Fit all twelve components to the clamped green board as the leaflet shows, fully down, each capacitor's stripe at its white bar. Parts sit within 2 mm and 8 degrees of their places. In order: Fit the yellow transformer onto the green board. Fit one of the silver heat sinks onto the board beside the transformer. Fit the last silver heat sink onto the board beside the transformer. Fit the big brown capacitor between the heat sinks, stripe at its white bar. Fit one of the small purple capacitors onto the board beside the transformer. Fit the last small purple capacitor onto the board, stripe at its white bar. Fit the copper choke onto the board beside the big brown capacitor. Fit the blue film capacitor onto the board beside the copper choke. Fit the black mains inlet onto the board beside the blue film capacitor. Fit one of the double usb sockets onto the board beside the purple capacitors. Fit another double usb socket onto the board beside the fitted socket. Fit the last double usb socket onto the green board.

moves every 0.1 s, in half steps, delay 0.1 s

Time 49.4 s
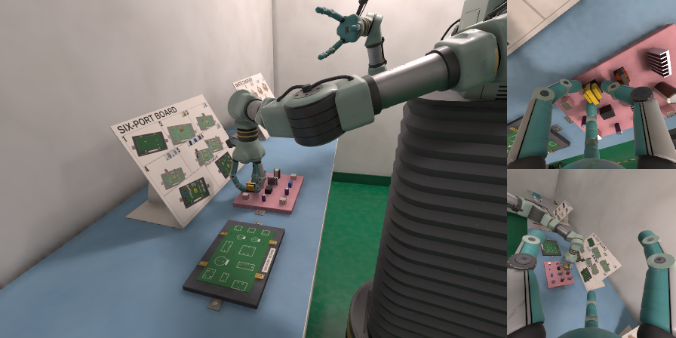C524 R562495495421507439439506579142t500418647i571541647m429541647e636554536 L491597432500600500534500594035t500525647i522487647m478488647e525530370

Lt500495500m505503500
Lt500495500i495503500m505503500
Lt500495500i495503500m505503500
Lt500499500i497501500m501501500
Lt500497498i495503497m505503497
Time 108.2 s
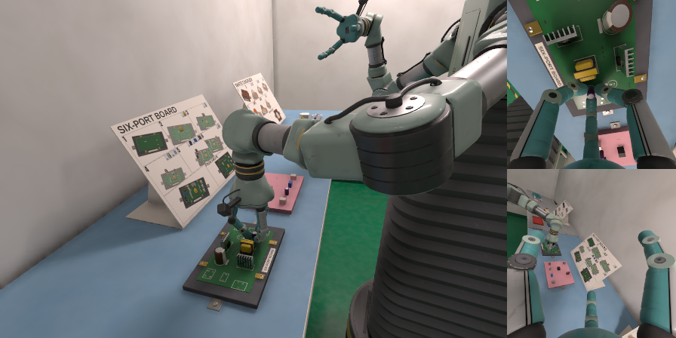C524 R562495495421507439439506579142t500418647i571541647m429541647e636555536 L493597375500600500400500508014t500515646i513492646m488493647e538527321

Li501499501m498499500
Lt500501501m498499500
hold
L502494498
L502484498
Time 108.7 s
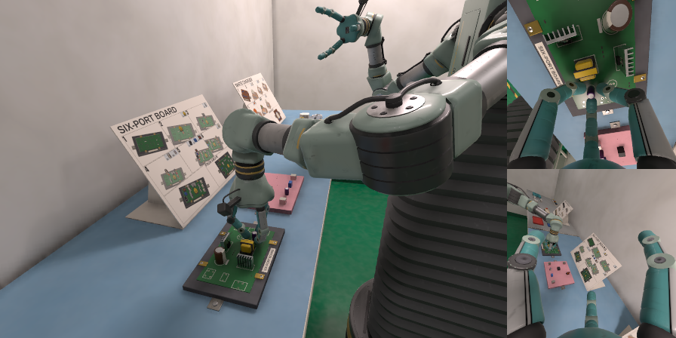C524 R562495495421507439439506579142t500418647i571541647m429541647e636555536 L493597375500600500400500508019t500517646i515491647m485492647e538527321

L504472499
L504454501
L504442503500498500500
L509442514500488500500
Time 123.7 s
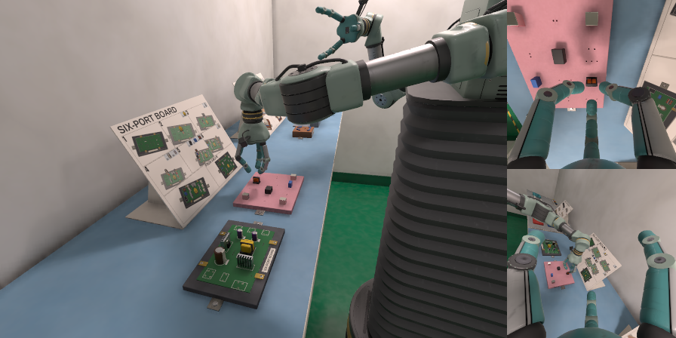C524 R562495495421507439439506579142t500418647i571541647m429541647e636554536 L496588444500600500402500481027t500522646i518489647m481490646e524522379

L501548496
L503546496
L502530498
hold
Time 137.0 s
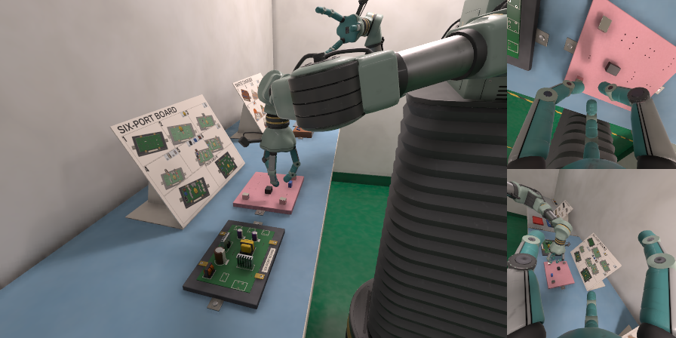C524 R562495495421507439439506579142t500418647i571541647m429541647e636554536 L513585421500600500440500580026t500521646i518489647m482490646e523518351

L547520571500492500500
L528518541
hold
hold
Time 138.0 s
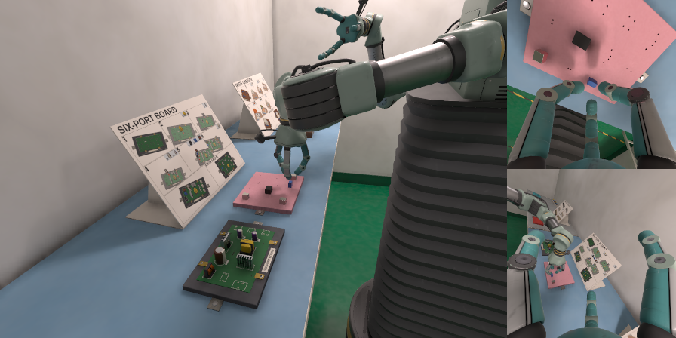C524 R562495495421507439439506579142t500418647i571541647m429541647e636554536 L521588435500600500435500576026t500521646i518489647m482490646e523522365

hold
hold
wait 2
L500520498t500499500i498501499m502501500
L500540498t500496499i494504498m506503498
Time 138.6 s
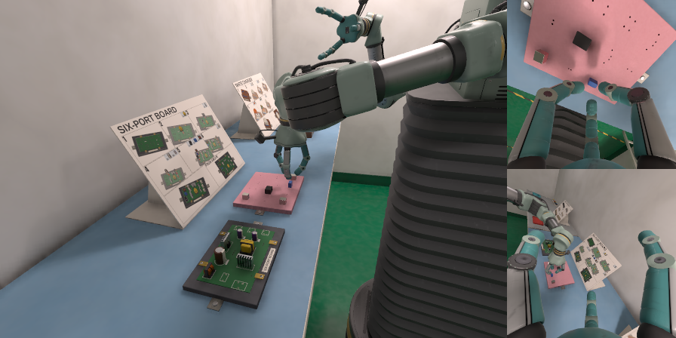C524 R562495495421507439439506579142t500418647i571541647m429541647e636555536 L521588434500600500435500576026t500521646i518490647m482490646e523522364

L501552496t500499500i498501500m501500500
L503546496t500497499i495503498m504502498
L502530498t500501500i500499500m500500501
Lt500497499i496502498m504502498
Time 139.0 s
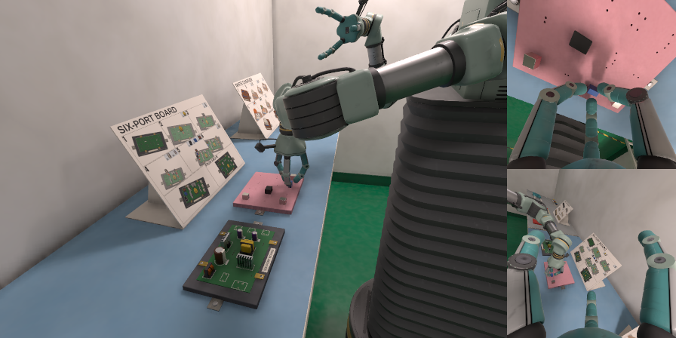C524 R562495495421507439439506579142t500418647i571541647m429541647e636555536 L521596434500600500435500576018t500518646i514492645m485491645e524526365

Lt500501501i500500501m499500501
Lt500497499i496502498m503502498
Lt500502501i504498502m497498502
L500498498t500501501
hold
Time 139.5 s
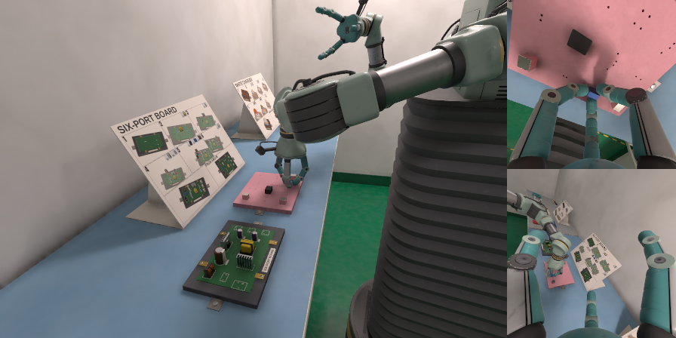C524 R562495495421507439439506579142t500418647i571541647m429541647e636555536 L521597434500600500435500576015t500517645i512493644m487493645e524527365

Lt500497501i498501501m502501501
Lt500495500i496502500m504502500
Lt500495500m505503500
Lt500495500i495503500m505503500
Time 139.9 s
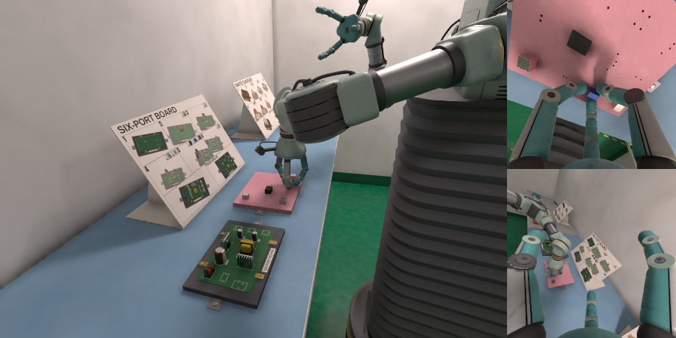C524 R562495495421507439439506579142t500418647i571541647m429541647e636555536 L521597434500600500435500576017t500516647i514492647m486492647e524527365

Lt500495500m505503500
Lt500500499i496503500m500500499
Lt500497498i497502498m504503497
Lt500494497i493504496m508506495
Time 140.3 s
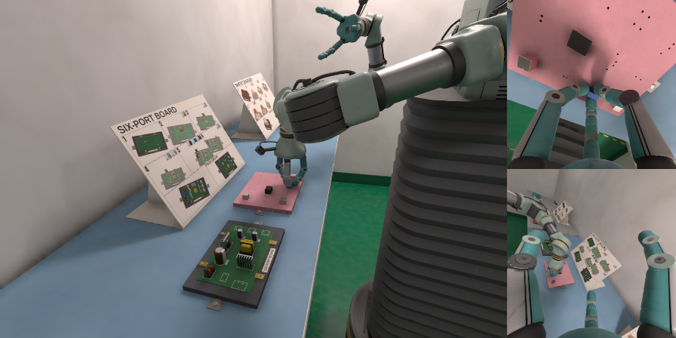C524 R562495495421507439439506579142t500418647i571541647m429541647e636555536 L521597434500600500435500576010t500513647i511494647m489493648e524527365

Li495502496m507505496
Lt500495498i497502498m505504497
hold
hold
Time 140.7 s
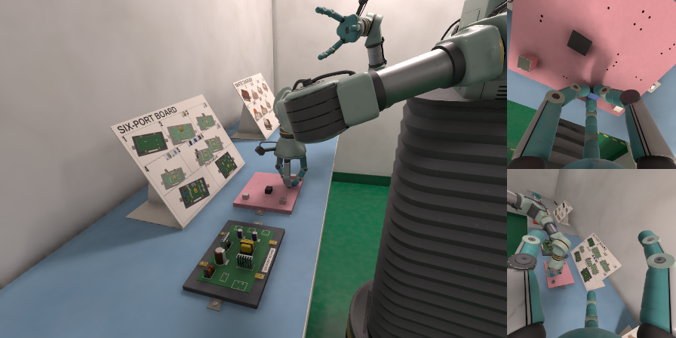C524 R562495495421507439439506579142t500418647i571541647m429541647e636555536 L521597434500600500435500576008t500512647i510494646m489493647e524527365

L502488498i496502498m505505497
L502476498
L502456498
L501440496m506505497
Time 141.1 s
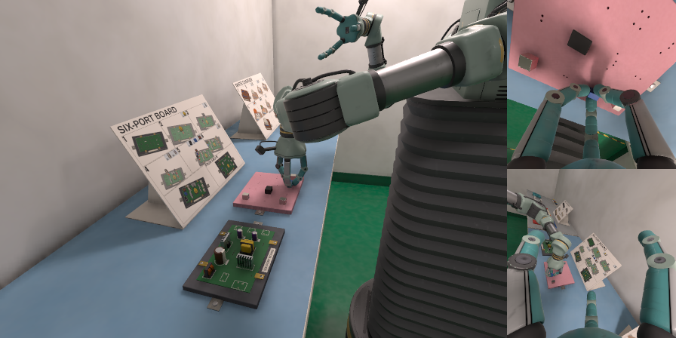C524 R562495495421507439439506579142t500418647i571541647m429541647e636555536 L521596434500600500435500576008t500512647i510494646m489493646e524526365

L495440487
L486448471
L472464439t500495498
L456474407
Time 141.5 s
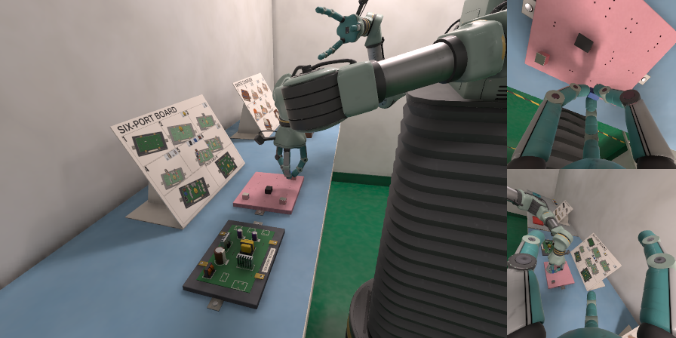C524 R562495495421507439439506579142t500418647i571541647m429541647e636555536 L521588433500600500435500576008t500512647i510494646m489493647e523521363

L444484384i495503497
L439492371
L438496367t500494497m506506496
L436498364
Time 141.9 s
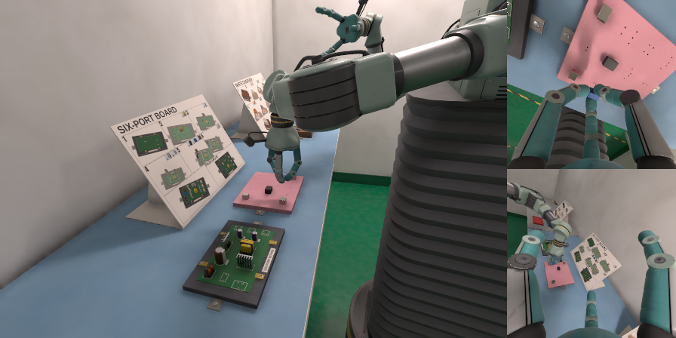C524 R562495495421507439439506579142t500418647i571541647m429541647e636555536 L513585418500600500435500576008t500512647i510494646m489493647e524518349

L436498364
L436498364
L436496364
L436496364
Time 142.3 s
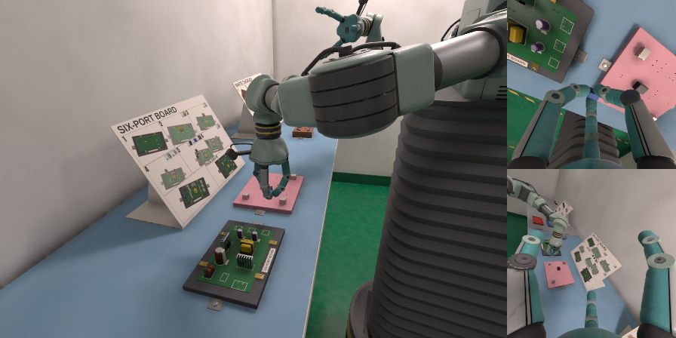C524 R562495495421507439439506579142t500418647i571541647m429541647e636555536 L503585398500600500435500576008t500512647i510494646m489493647e529515333

L436496364
L436498364
L436498366
L436498366
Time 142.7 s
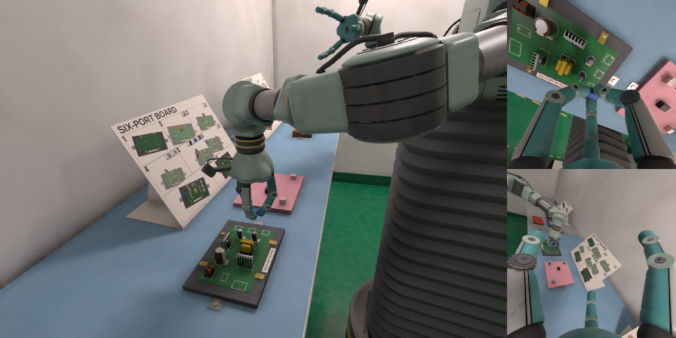C524 R562495495421507439439506579142t500418647i571541647m429541647e636555536 L493585377500600500435500576008t500512647i510494646m489493647e534512321

L437502369
L440506373
L452514396
L467520424
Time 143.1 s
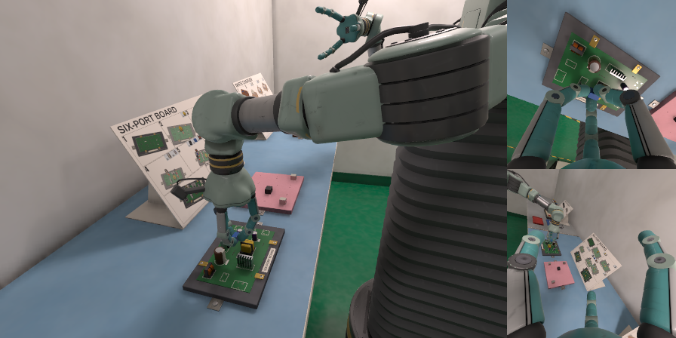C524 R562495495421507439439506579142t500418647i571541647m429541647e636555536 L483586357500600500435500576008t500512647i510494646m489493647e538511316

L482528458
L492530480
L499522494
L502512498
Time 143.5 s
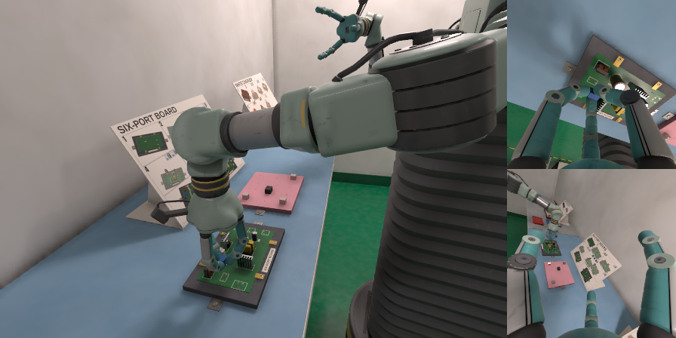C524 R562495495421507439439506579142t500418647i571541647m429541647e636555536 L478590348500600500435500576008t500512647i509494646m489493647e538513315

hold
hold
Li496502498m506507496
hold
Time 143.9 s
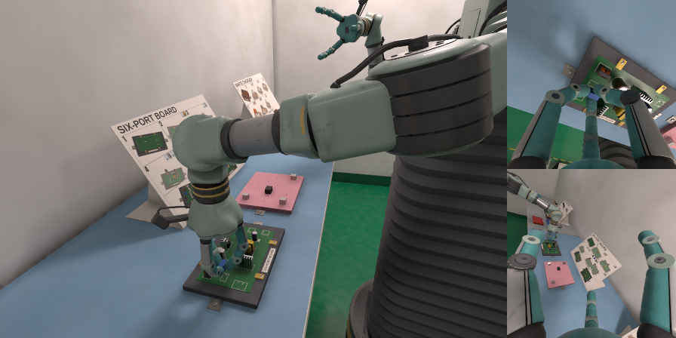C524 R562495495421507439439506579142t500418647i571541647m429541647e636555536 L478592347500600500435500576008t500512647i509494646m489493647e538514315

hold
hold
hold
L504494503
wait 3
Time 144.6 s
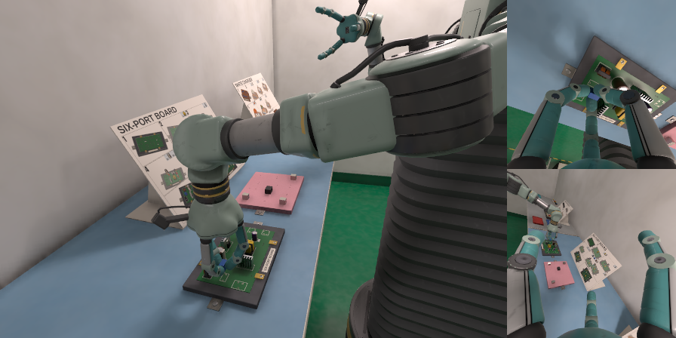C524 R562495495421507439439506579142t500418647i571541647m429541647e636555536 L478592347500600500435500576008t500512647i509494646m489494647e538513315

hold
L500508500
L496518497
L498524500
L502520500
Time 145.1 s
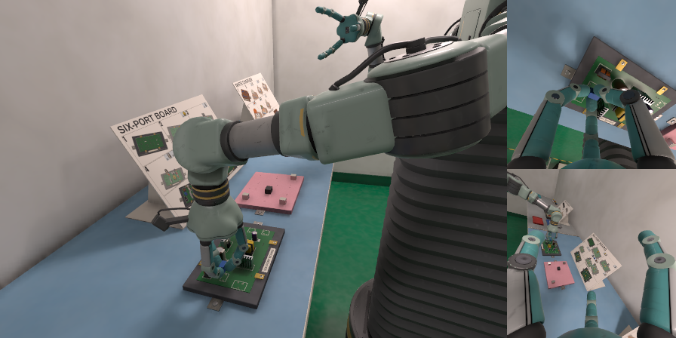C524 R562495495421507439439506579142t500418647i571541647m429541647e636555536 L478593347500600500435500576008t500512647i509494646m489494647e538514316

L506514501
L506510501i497502499
L506504501
hold
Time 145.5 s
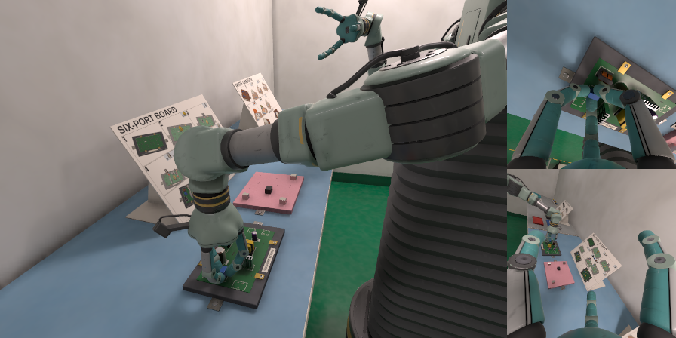C524 R562495495421507439439506579142t500418647i571541647m429541647e636555536 L478596347500600500435500576008t500512647i510494646m489494647e538515316

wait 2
L502498500
L502500500
L502502500
L502502500
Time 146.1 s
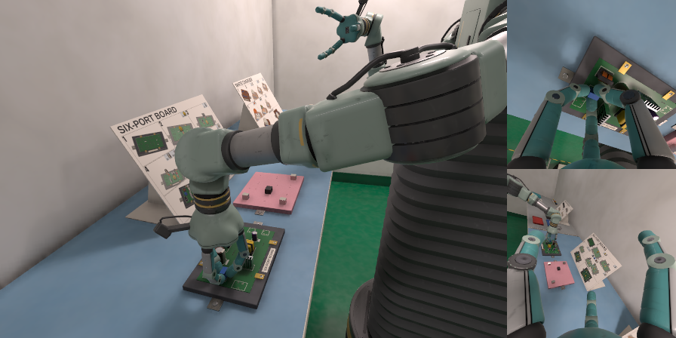C524 R562495495421507439439506579142t500418647i571541647m429541647e636555536 L478597347500600500435500576008t500512647i510494646m489494647e538516316

hold
L502500500
hold
hold
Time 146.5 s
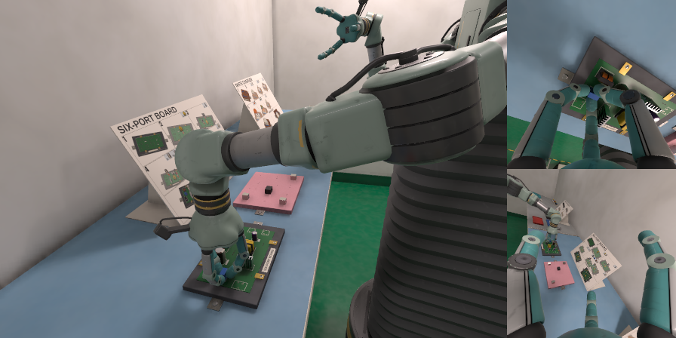C524 R562495495421507439439506579142t500418647i571541647m429541647e636555536 L478597347500600500435500576008t500512647i510494646m489494647e538516317

L502496500t500495498i498502499m505505498
Lt500498499i499501499m502502499
L502492500t500501500i501500500m499500500
L502490500t500502500i502499500m498499500
Lt500503500i503498500m497499500
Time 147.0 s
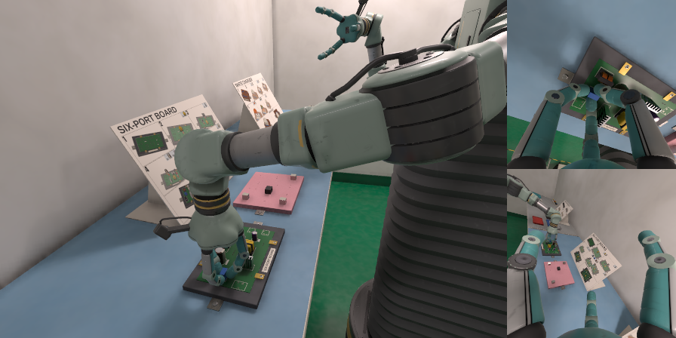C524 R562495495421507439439506579142t500418647i571541647m429541647e636555536 L478597347500600500435500576010t500513647i510494646m488493647e538516317

Lt500504500i504498500m497498500
Lt500503500i503498500
Lm499499500
hold
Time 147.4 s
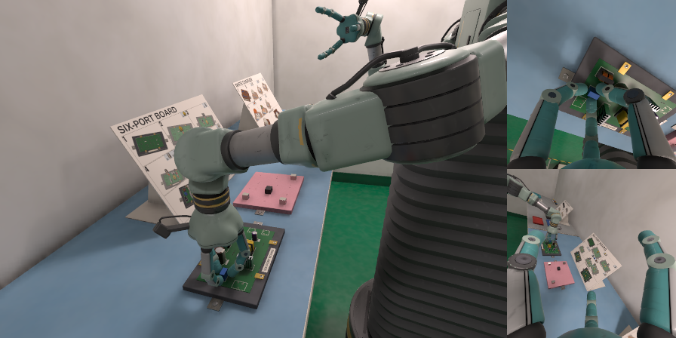C524 R562495495421507439439506579142t500418647i571541647m429541647e636555536 L478597347500600500435500576018t500517647i514492646m485491647e538516317

hold
L504484501
L504472501
L504454501
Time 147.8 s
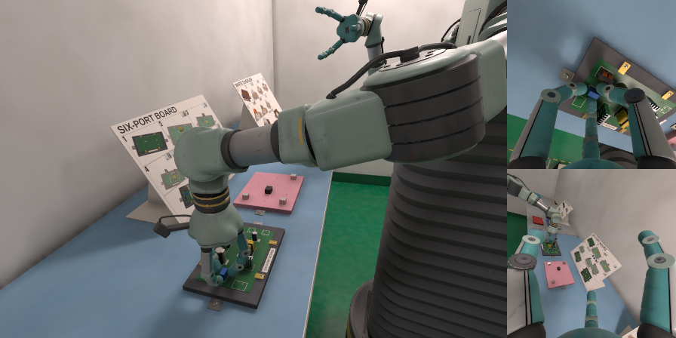C524 R562495495421507439439506579142t500418647i571541647m429541647e636555536 L478595347500600500435500576018t500517647i514491646m485491647e538515316

L504442503
L508442512500498500500i501500500
L512450529500496500500
L524464562500492500500
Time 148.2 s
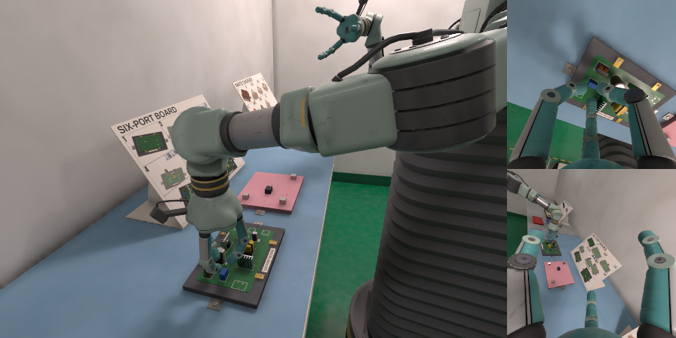C524 R562495495421507439439506579142t500418647i571541647m429541647e636555536 L478588348500600500435500576019t500517647i515491646m485491647e538512315

L534474595500488500500
L543484621500482500500
L548490632500478500500
L551494639500472500500
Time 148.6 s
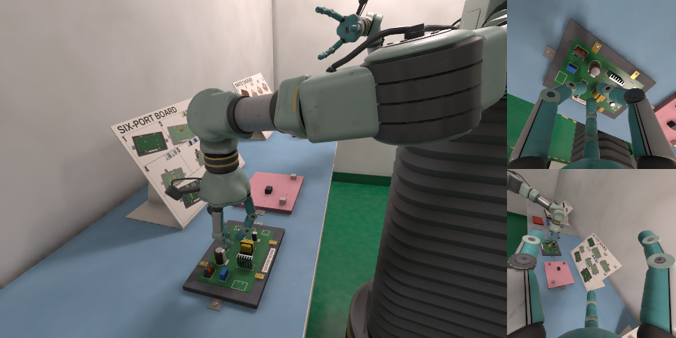C524 R562495495421507439439506579142t500418647i571541647m429541647e636555536 L482585362500600500430500571019t500517647i515491646m485491647e537511317

L553496640500470498500
L553498641500468498500
L551498641500468500500
L551498639500466500500
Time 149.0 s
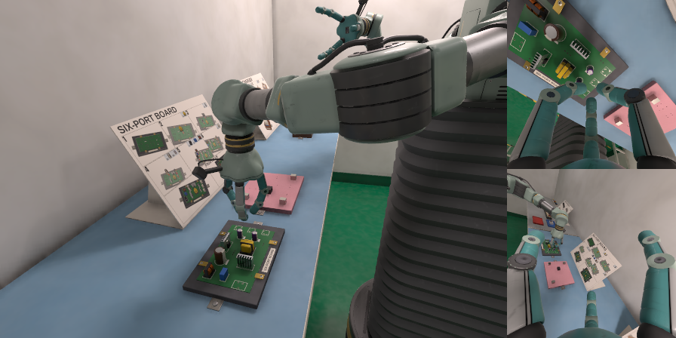C524 R562495495421507439439506579142t500418647i571541647m429541647e636555536 L490585383500600500420500559019t500517647i515491646m485491647e532513325

L551498639500468500500
L553498640500468500500
L551498639502470500500
L551502639502474500500
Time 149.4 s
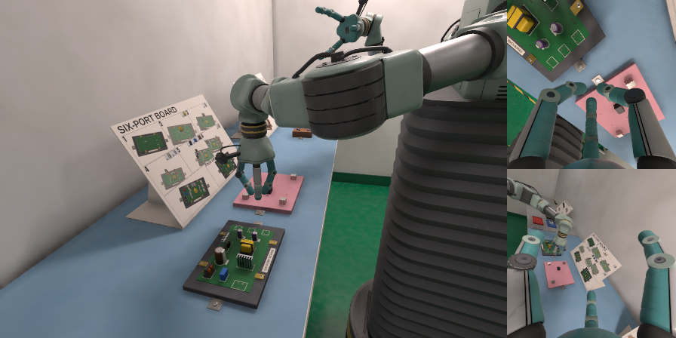C524 R562495495421507439439506579142t500418647i571541647m429541647e636555536 L497585404500600499411500545019t500517647i515491646m485491647e527517339

L547506630502480500500
L539514606500486500500
L529520577500490500500
L519518545
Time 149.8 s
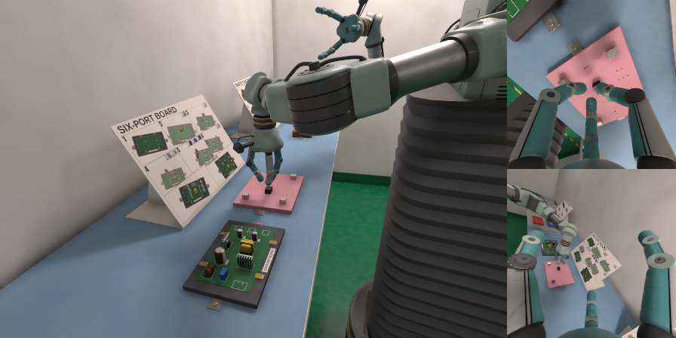C524 R562495495421507439439506579142t500418647i571541647m429541647e636554536 L504586424500600500406500535019t500517647i515491646m485491647e523520354

hold
hold
hold
hold
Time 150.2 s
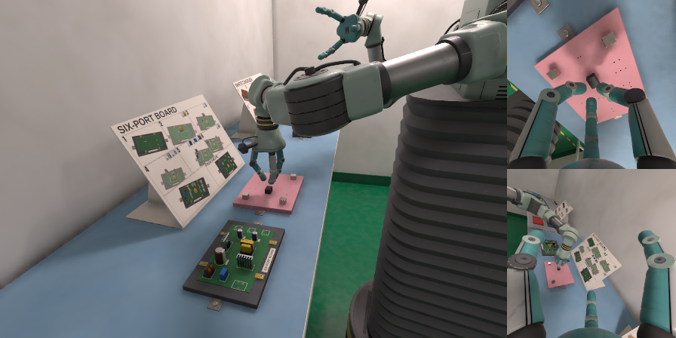C524 R562495495421507439439506579142t500418647i571541647m429541647e636554536 L505588428500600500406500533019t500517647i515491646m485491647e523522360

hold
hold
hold
L501498496
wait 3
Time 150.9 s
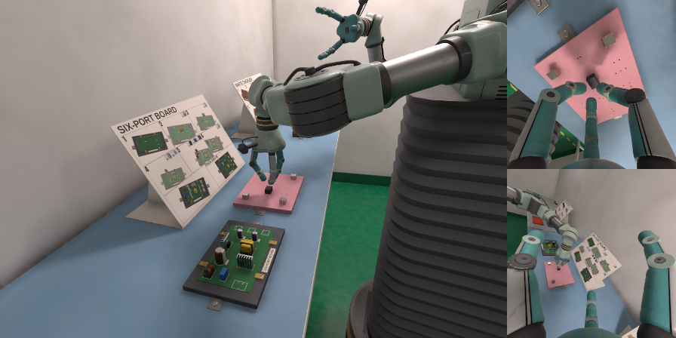C524 R562495495421507439439506579142t500418647i571541647m429541647e636555536 L505589427500600500406500533019t500517647i515491646m485491647e523522360

hold
Lt500507500i506496500m494497500
hold
Li505497500
hold
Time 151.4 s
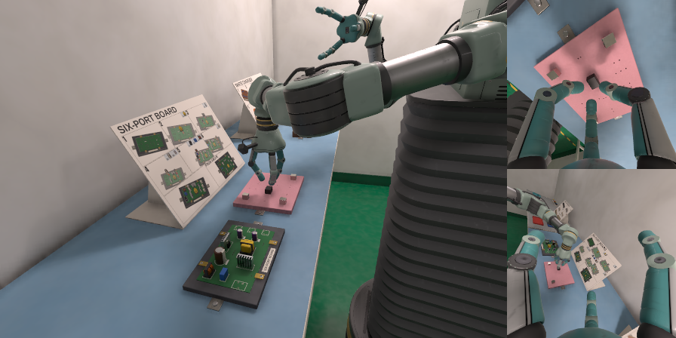C524 R562495495421507439439506579142t500418647i571541647m429541647e636555536 L505589427500600500406500533030t500523647i520489646m481489647e523522359

hold
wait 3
L500518498
L502538498
L502550498
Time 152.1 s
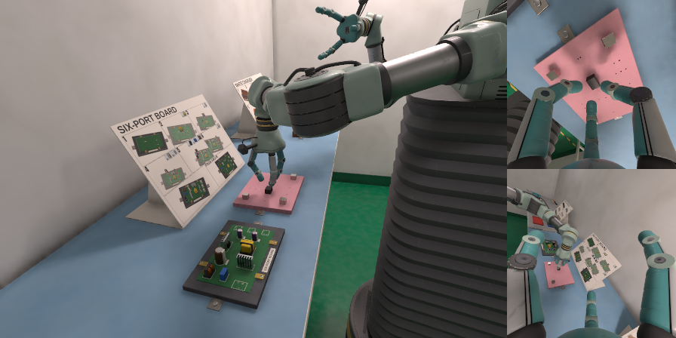C524 R562495495421507439439506579142t500418647i571541647m429541647e636555536 L505590427500600500406500533032t500524647i521488646m479488647e523522359

L502546498
L502530498
hold
hold
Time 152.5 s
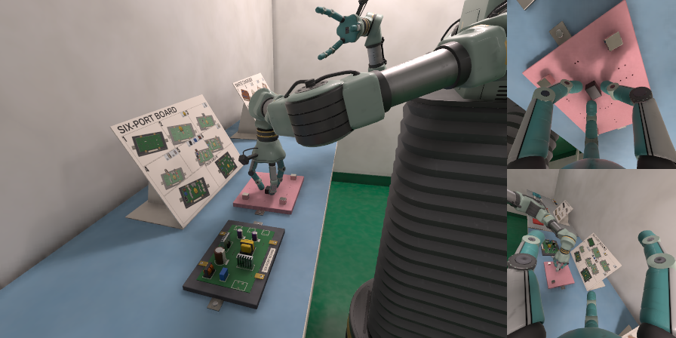C524 R562495495421507439439506579142t500418647i571541647m429541647e636555536 L505596427500600500406500533032t500524647i521488646m479488647e524527360

L502500498
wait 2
Lt500494500i496502500m505503500
hold
Lt500494500i496502500m505503500
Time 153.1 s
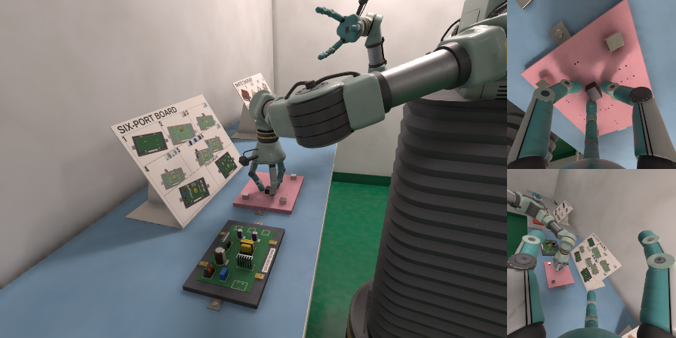C524 R562495495421507439439506579142t500418647i571541647m429541647e636554536 L505597427500600500406500533031t500523647i520488646m480488647e524527360

Lt500494500i496503500m506503499
Lt500499499i499500500m502501499
Lt500496498i495503498m506504497
Lt500493496i491505495m510506494
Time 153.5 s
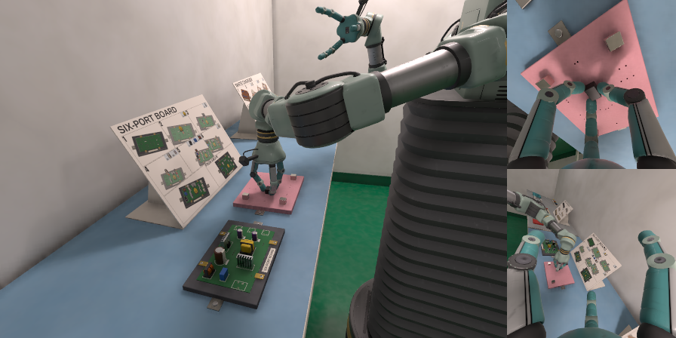C524 R562495495421507439439506579142t500418647i571541647m429541647e636555536 L505597427500600500406500533023t500519648i518490647m484490648e524527360

Lm509506495
hold
hold
L500488498i493504497
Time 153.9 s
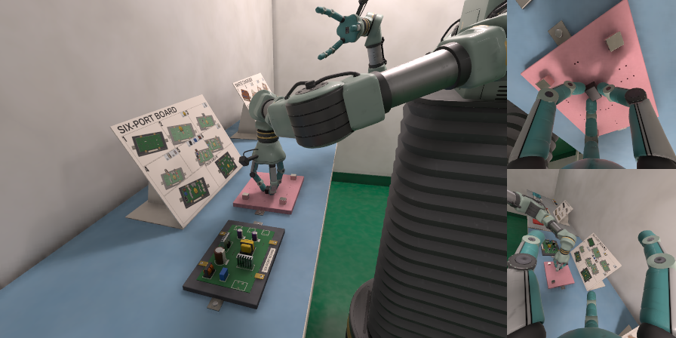C524 R562495495421507439439506579142t500418647i571541647m429541647e636555536 L505597427500600500406500533021t500518647i516490646m485491647e524527360

L500476498
L500456498
L503442496500502500500
L502440492500516500500
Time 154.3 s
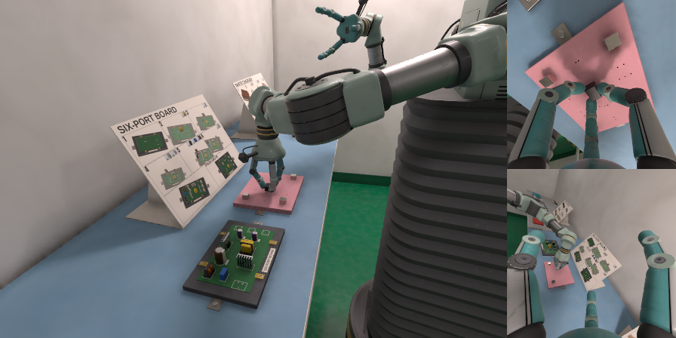C524 R562495495421507439439506579142t500418647i571541647m429541647e636555536 L505594427500600500406500533021t500518647i517490646m485491647e524526360

L499448484500532500500
L495462466500544500500
L488474447500550500500
L483484423500552500500
